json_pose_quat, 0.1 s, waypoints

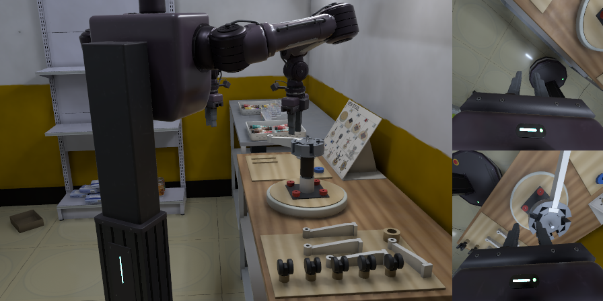R 483 -256 297, 2 0 -100, 98 -18 2, 35. L 519 104 279, 0 0 -100, -44 -90 0, 25. Base. Camera -927 -746 693, 84 46 -30, 47 -88 -3
{"right": {"position": [0.483, -0.256, 0.297], "rotation": [0.005, 0.767, 0.641, 0.007], "gripper": 0.035}, "left": {"position": [0.519, 0.104, 0.279], "rotation": [0.000, -0.974, 0.224, 0.001], "gripper": 0.025}, "base": [0.000, 0.000, 0.000]}

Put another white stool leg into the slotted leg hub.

{"right": {"position": [0.375, -0.336, 0.241], "rotation": [0.001, 0.676, 0.737, 0.003]}, "left": {"rotation": [-0.001, -0.973, 0.229, -0.002]}, "base": [0.000, -0.001, 0.000]}
